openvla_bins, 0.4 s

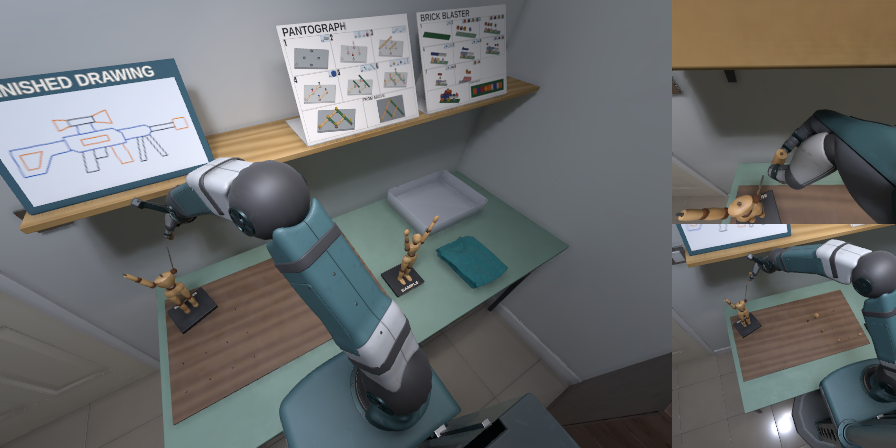R -484 22 735, -58 71 41, -14 -58 80, 5, tips 15 33 124, 16 61 125, 7 45 63. Base. Head -28 47. Camera 947, 0 -68 -73

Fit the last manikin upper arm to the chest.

116 142 131 125 127 126 0 128 128 128 128 128 128 128 128 128 128 128 128 128 128
